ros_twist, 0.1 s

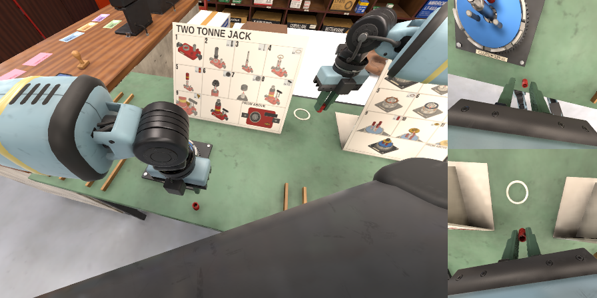R 497 -441 115, 0 0 -100, -27 -96 0, 15. L 369 16 85, 1 0 -100, -48 -88 0, 30. Base. Camera 204 -21 476, 53 -17 -83, -30 -95 0

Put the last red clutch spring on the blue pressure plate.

right_twist: {linear: {x: -0.142, y: 0.182, z: 0.047}, angular: {x: 0.00, y: 0.00, z: 0.27}}
right_gripper: {position: 0.008}
left_twist: {linear: {x: -0.087, y: -0.008, z: -0.067}, angular: {x: 0.03, y: -0.04, z: 0.01}}
left_gripper: {position: 0.030}
cmd_vel: {linear: {x: 0.000, y: 0.000}, angular: {z: 0.00}}
